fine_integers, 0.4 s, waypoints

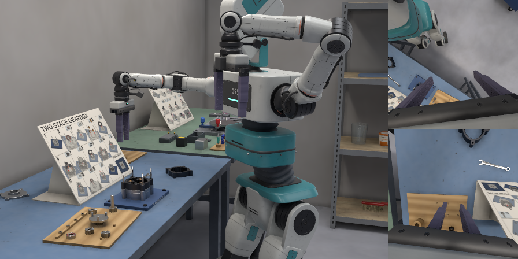R 420 -484 969, 0 1 -100, 77 64 1, 40. L 336 285 1201, 0 0 -100, 0 100 0, 128. Base. Camera 1107 1613 1450, -43 -88 -20, -90 44 0
41970,-48396,96924,-13239,-28441,-152,4003,33553,28494,120070,-2,31406,-18,12800,0,0,0

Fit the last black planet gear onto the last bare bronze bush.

47555,-55875,94781,-14409,-27896,-40,4003,33666,28457,120046,2,31413,-12,12800,25,10,13
